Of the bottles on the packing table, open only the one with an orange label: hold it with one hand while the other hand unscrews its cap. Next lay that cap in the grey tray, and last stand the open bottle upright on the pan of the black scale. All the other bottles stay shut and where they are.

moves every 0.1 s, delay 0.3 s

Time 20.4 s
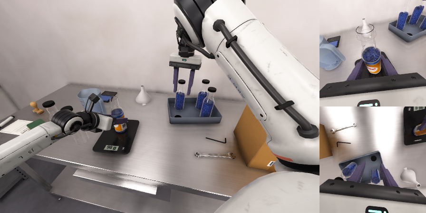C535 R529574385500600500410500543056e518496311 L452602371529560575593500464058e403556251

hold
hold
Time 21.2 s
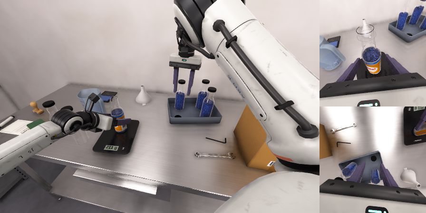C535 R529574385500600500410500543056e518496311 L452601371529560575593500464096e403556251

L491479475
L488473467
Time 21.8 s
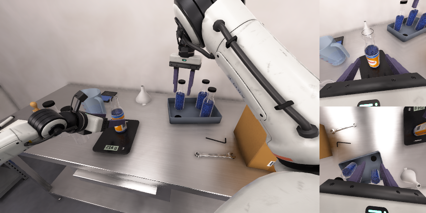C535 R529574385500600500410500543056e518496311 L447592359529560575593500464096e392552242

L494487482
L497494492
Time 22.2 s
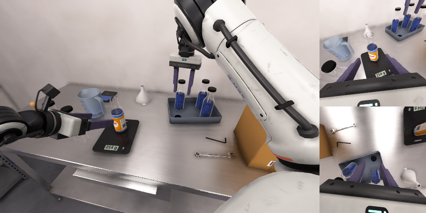C535 R529574385500600500410500543056e518496311 L442581346528560575593501464096e383545230

hold
hold
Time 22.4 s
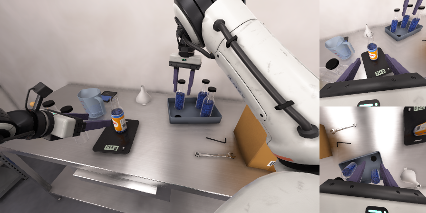C534 R529574385500600500410500543056e518496311 L441579343529560575593500464096e382544229

hold
L500501500
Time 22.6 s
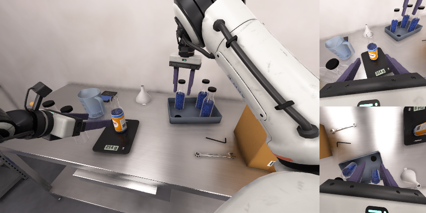C535 R529574385500600500410500543056e518496311 L441579343529560575593500464096e382544229

hold
L500501500
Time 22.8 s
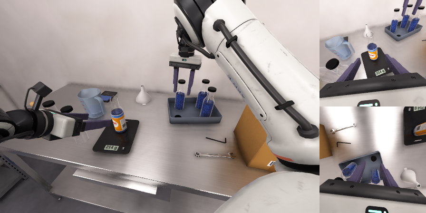C535 R529574385500600500410500543056e518496311 L441579343529560575593500464096e382544229

hold
hold
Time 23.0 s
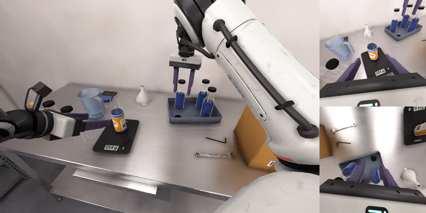C535 R529574385500600500410500543056e518496311 L441579343529560575593500464096e382544229

hold
hold
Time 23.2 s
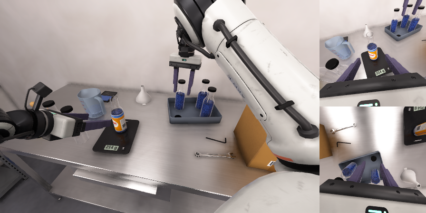C535 R529574385500600500410500543056e518496311 L441579343529560575593500464096e382544229

done
